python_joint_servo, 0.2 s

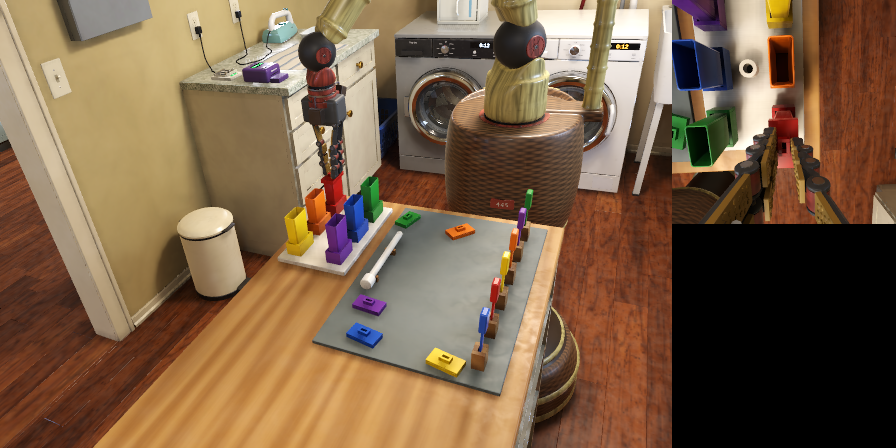R joints 46 13 29 96 0 43 -40, 408 -388 134, -1 0 -100, -9 -100 0, 15. Torso joints 261. Base. Camera 1490 108 708, -77 -36 -53, -36 93 -10
arm.servo_j([0.799, 0.220, 0.509, 1.668, -0.004, 0.747, -0.704])
arm.gripper.move(0.015)
torso.move(0.261)
base.move(0.000, 0.000, 0.000)

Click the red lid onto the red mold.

arm.servo_j([0.799, 0.221, 0.509, 1.667, -0.004, 0.747, -0.705])
arm.gripper.move(0.026)
